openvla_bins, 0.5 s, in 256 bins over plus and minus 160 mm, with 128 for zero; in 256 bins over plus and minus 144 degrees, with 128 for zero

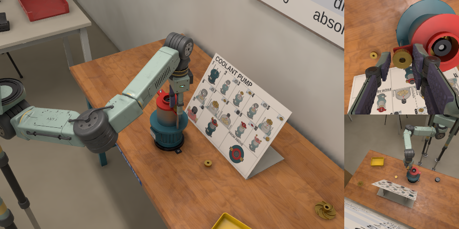R 20 -30 1247, 0 73 68, -29 -65 70, 33. Base. Camera 1809, 0 -73 -68

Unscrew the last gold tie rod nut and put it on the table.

128 128 128 128 169 166 71 128 128 128
